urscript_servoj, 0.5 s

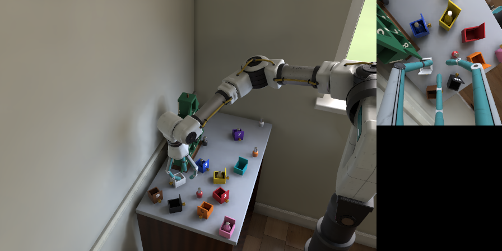R joints 75 22 -100 85 79 -83 -47, 578 -91 874, -10 -14 -99, -38 92 -9, 41, tips 0 -27 199, 24 14 200, -23 13 199. Torso joints 480. Base. Camera 210 758 1912, 29 -71 -64, -93 -37 -1
servoj([1.3165, 0.3874, -1.7422, 1.4841, 1.3804, -1.4553, -0.8152])
rq_move(195)
set_thumb([0.000, -0.027, 0.199])
set_index([0.024, 0.014, 0.200])
set_middle([-0.023, 0.013, 0.199])
set_torso([0.480])
set_base([0.000, 0.000, 0.0000])

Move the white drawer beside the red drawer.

servoj([1.3009, 0.1983, -1.7444, 1.0697, 1.4224, -1.4233, -1.0869])
set_torso([0.481])
set_base([0.000, 0.000, 0.0002])
